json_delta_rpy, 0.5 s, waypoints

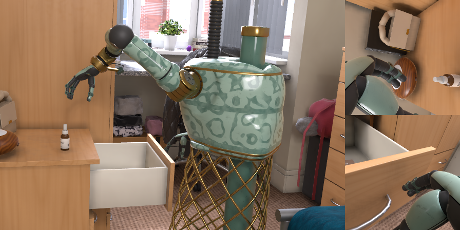R 251 -139 124, 17 49 -86, 95 -32 1, 81, tips 13 -10 103, 18 89 104, 3 90 105. L 432 229 381, -8 39 -92, -99 -17 1, 58, tips 13 -4 105, 18 -74 106, 3 -75 105. Camera -520 1329 653, 46 -86 -22, -87 -48 6

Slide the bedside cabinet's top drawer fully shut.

{"right": {"position": {"x": -11.3, "y": 13.5, "z": -2.4}, "rotation": {"roll": 2.1, "pitch": -0.5, "yaw": 3.6}}, "left": {"position": {"x": 0.7, "y": -0.9, "z": -0.6}, "rotation": {"roll": 0.1, "pitch": -0.4, "yaw": 0.0}, "grip": 0.73, "thumb": {"thumb_x": 0.1, "thumb_y": -0.1, "thumb_z": 0.0}, "index": {"index_x": 0.0, "index_y": -0.2, "index_z": 0.0}, "middle": {"middle_x": 0.0, "middle_y": -0.2, "middle_z": 0.0}}}
